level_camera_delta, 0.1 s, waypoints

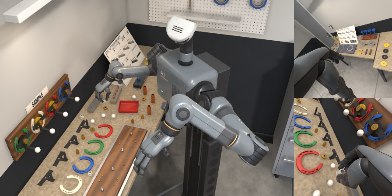R -308 1289 1607, 1 100 1, -93 2 -36, 11, tips 17 31 123, 25 59 125, 6 59 125, -14 43 56. L -11 888 761, 0 100 0, 85 0 52, 96, tips 17 13 122, 29 -106 123, 6 -107 125, -18 -107 121. Base. Camera 2318, -2 63 78, 100 3 0

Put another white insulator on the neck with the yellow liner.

R500500500500500500489t501511497i499493498m500496498r500499501 L501500501 B522498401
